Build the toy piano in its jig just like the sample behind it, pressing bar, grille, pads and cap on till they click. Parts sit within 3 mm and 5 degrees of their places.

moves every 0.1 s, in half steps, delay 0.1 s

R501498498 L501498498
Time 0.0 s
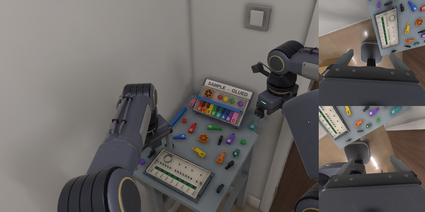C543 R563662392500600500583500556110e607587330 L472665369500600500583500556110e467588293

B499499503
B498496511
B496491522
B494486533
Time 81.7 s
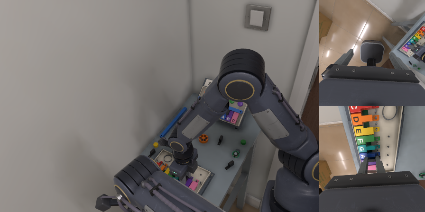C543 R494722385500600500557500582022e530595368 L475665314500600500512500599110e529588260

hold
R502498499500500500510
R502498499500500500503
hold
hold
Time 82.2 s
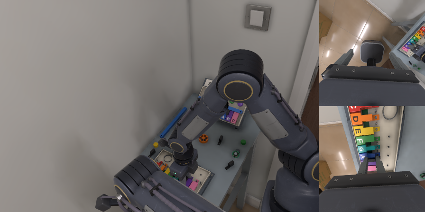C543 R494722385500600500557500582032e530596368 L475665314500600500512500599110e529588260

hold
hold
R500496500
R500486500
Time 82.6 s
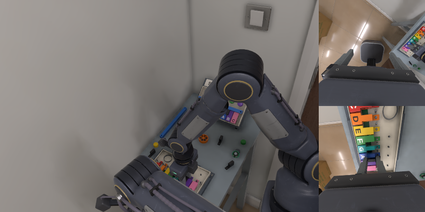C543 R494722385500600500557500582025e530596368 L475665314500600500512500599110e529588260

R500476500
R502466504
R498464514
R490474538500498500500
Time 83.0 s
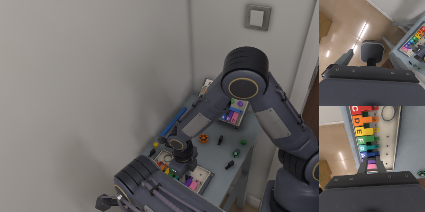C543 R494718385500600500557500582025e533594368 L475665314500600500512500599110e529588260

R480488569500494500500
R472496600500490500500e479522548
R466498618500488500500e471530556
R464498628500488500500e468538562
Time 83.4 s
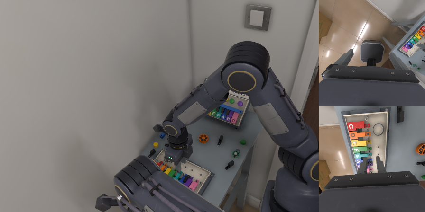C543 R490715398500600500553500585025e533595375 L475665314500600500512500599110e529588260

R467500620501490502500
R473504597501492502500
R481506571501494502500
R489508541500496500500
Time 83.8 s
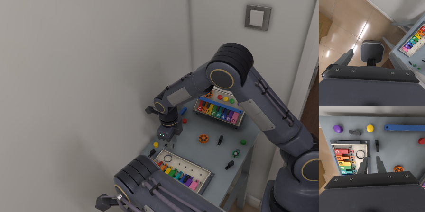C543 R483715422500600499547500588025e527602387 L475665314500600500512500599110e529588260

R494506516
hold
hold
hold
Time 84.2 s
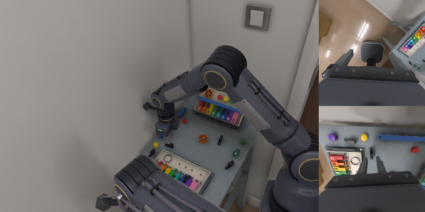C543 R481717428500600499545501589025e525606390 L475665314500600500512500599110e529588260

hold
hold
R503498496
hold
hold
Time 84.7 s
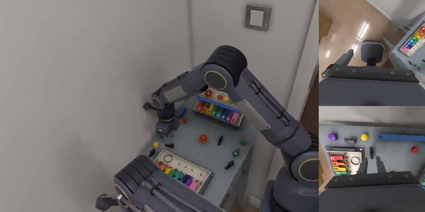C543 R481717428500600499545501589025e525605390 L475665314500600500512500599110e529588260

hold
R502506499501500502494
R502514499
R502524499
R502530499502500499500
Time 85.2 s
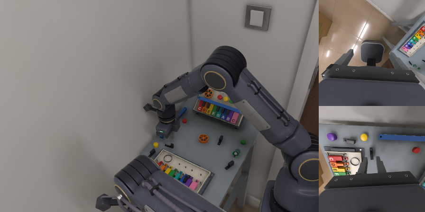C543 R481719428499600500545501589025e525606390 L475665314500600500512500599110e529588260

R502528499
R501518497
R501510497
hold
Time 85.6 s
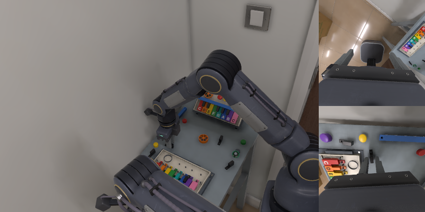C543 R481724428500600500545500589019e522609391 L475665314500600500512500599110e529588260

R502498499
hold
R502498499500500500481
hold
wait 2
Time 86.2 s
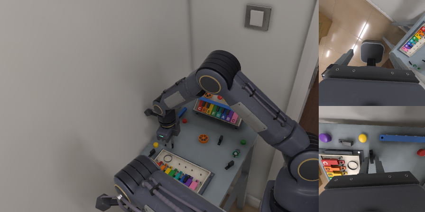C543 R481724428500600500545500589011e522609391 L475665314500600500512500599110e529588260

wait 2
R502496499
R502486499501498502500
R501474497501496502500
R502464495500498500500
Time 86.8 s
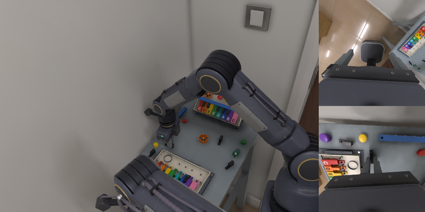C543 R481723428500600500545500589009e522609391 L475665314500600500512500599110e529588260

R505458491499506498500
R508464474500530500500
R512478455500554500500
R514490431500580500500
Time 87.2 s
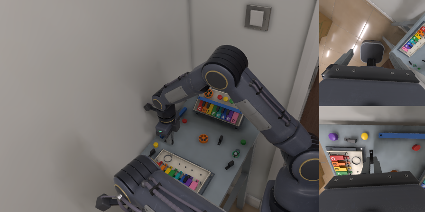C543 R482716426500600500552500586009e526604388 L475665314500600500512500599110e529588260

R518496416498600501500e491482422
R519498409500610500500
R520498408500614500500
R520498408499612498500
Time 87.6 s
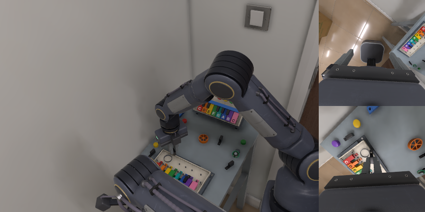C543 R485715410499600500594501535009e525600373 L475664314500600500512500599110e529588260

R521498410498610501500
R517502423500594500500
R513508443500572500500
R508510465500544500500
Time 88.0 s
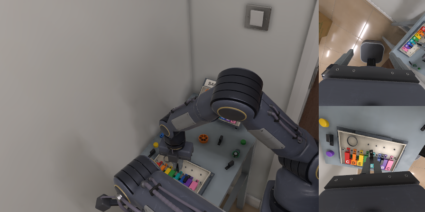C543 R488715392499600500593501462009e526598355 L475665314500600500512500599110e529588260

R506508484498520501500
R503504496498506501500
R502500499
hold
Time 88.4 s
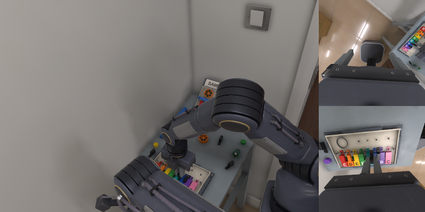C543 R489717388499600500583500444009e525600350 L475665314500600500512500599110e529588260

hold
R502500499
R503504501
R503508501502500499500
R503510501
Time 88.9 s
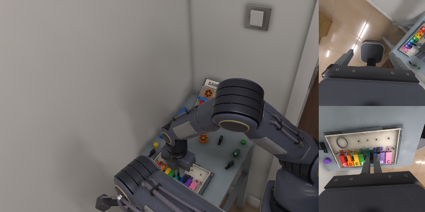C543 R489717388499600500583500444009e525600350 L475665314500600500512500599110e529588260

R502510499
R502510499
R502510499
R502510499
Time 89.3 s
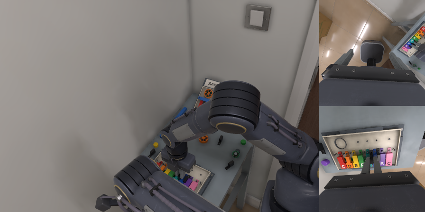C543 R489720388500600500583500444009e523601350 L475665314500600500512500599110e529588260

R502510499
R502508499
hold
hold
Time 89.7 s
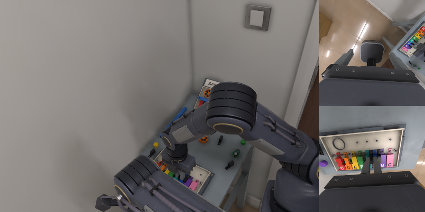C543 R489722388500600500583500444009e522602351 L475665314500600500512500599110e529588260

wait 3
R501500502
hold
hold
R501500502500500500510
R501500502500500500504
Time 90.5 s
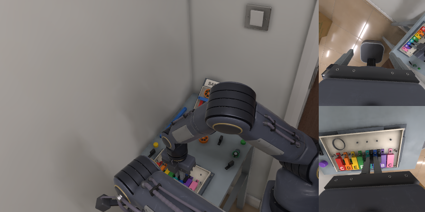C543 R489722388500600500583500444009e522602351 L475665314500600500512500599110e529588260

hold
R502500499
hold
hold
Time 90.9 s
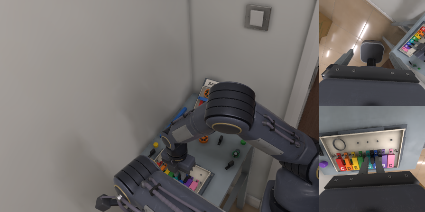C543 R489722388500600500583500444015e522602351 L475665314500600500512500599110e529588260

R502498499
R502490499
R502480499
R504470503
R506464504
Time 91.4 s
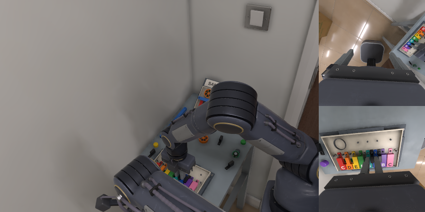C543 R489720388500600500583500444013e523601351 L475665314500600500512500599110e529588260

R523468520
R544480541500498500500
R568492567500496500500e518482551
R588498586500494500500e522482569
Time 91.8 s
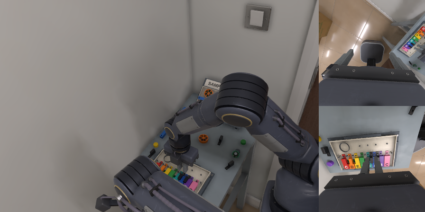C543 R495715394500600500583500445013e529596356 L475665314500600500512500599110e529588260

R600500598500494500500
R604500601500494500500
R600498598500494500500
R599498597500494500500
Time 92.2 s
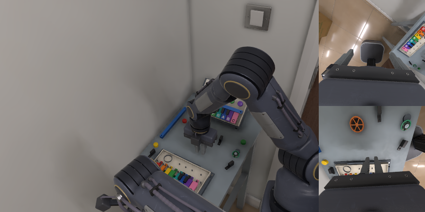C543 R515715414499600500586500448013e536593374 L475664314500600500512500599110e529588260

R591502587502494499500
R570506568502494499500
R544508541
R522506518
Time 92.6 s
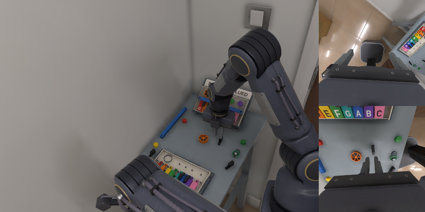C543 R531715430499600500588500452013e541593385 L475664314500600500512500599110e529588260

R507504505
hold
R502500499
hold
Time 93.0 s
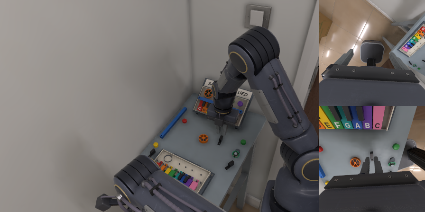C543 R533717432500600500588500452013e541594388 L475665314500600500512500599110e529588260

R501498497500500500506
R501500497
R502506499
R502514499500502500500
R501520497
